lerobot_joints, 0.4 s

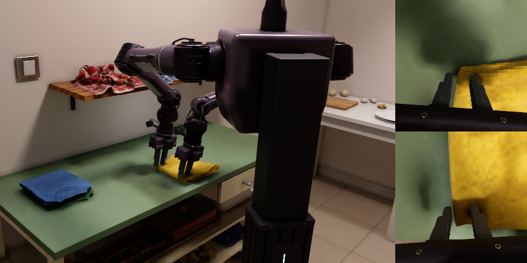R joints 72 -12 -113 70 -55 -14 138, 384 169 818, 9 18 -98, 55 -83 -10, 28. L joints 85 32 -124 80 -58 -5 -6, 501 249 818, 2 14 -99, 55 -83 -11, 26. Torso joints 810. Base. Camera -1006 477 1492, 91 -23 -33, -23 -97 4
{"right_j1.pos": 72.4, "right_j2.pos": -12.0, "right_j3.pos": -113.4, "right_j4.pos": 70.1, "right_j5.pos": -54.6, "right_j6.pos": -13.6, "right_j7.pos": 138.0, "right_grip.pos": 26, "left_j1.pos": 84.6, "left_j2.pos": 31.8, "left_j3.pos": -124.2, "left_j4.pos": 79.9, "left_j5.pos": -58.2, "left_j6.pos": -4.6, "left_j7.pos": -6.4, "left_grip.pos": 24, "t1.pos": 809.6, "forward.pos": 0.0, "left.pos": 0.0, "turn_left.pos": 0.0}

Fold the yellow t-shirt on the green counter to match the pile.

{"right_j1.pos": 73.5, "right_j2.pos": -11.9, "right_j3.pos": -112.1, "right_j4.pos": 72.0, "right_j5.pos": -56.3, "right_j6.pos": -14.5, "right_j7.pos": 139.3, "right_grip.pos": 26, "left_j1.pos": 86.1, "left_j2.pos": 33.7, "left_j3.pos": -123.8, "left_j4.pos": 82.5, "left_j5.pos": -59.0, "left_j6.pos": -4.9, "left_j7.pos": -6.2, "left_grip.pos": 27, "t1.pos": 809.6, "forward.pos": 0.0, "left.pos": 0.1, "turn_left.pos": 0.0}
